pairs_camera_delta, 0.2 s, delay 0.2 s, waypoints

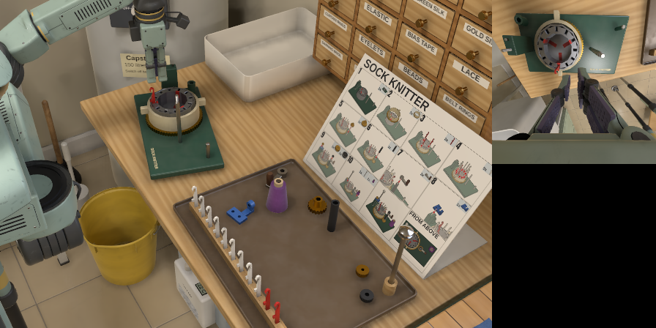R -211 -215 1421, -2 72 70, 27 67 -69, 13. Base. Camera 1016, 2 -73 -68

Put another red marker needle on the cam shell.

position x=+45 y=+65 z=-73 rotation rx=+0.0 ry=+0.9 rz=+1.0 grip=+4 | base forward=-1 left=+0 turn_left=+0.0
